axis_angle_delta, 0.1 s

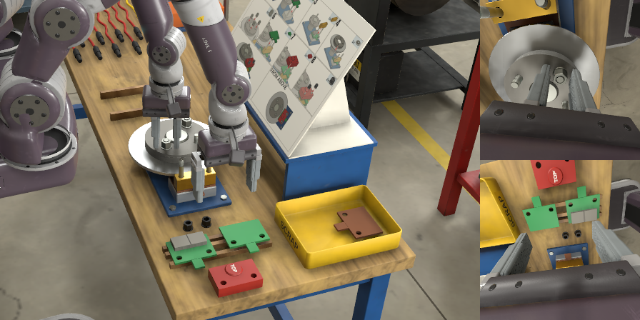R 373 -279 161, 0 0 -100, -100 5 0, 94. L 352 -20 101, 0 1 -100, -93 36 0, 31. Base. Camera -112 -1325 1070, 35 72 -59, 91 -40 6

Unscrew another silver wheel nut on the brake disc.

right position: 0.0 0.0 0.0
left position: 0.0 0.0 0.0; rotation: 0.00 0.00 -1.00 27.0
base: 0.0 0.0 0.0
